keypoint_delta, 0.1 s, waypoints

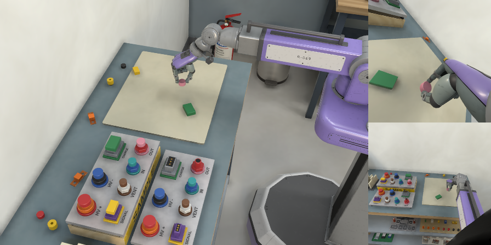R -1 1002 1188, 0 100 1, -100 0 -7, 7, tips 15 27 122, 16 65 123, 7 32 73, -8 28 67, -17 30 58. Base. Camera 1086, 1 72 69, 100 -1 0

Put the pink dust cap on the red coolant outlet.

R510482378490500498503499499t501513496i502487497m500500497r500500497l501500500 B500500500
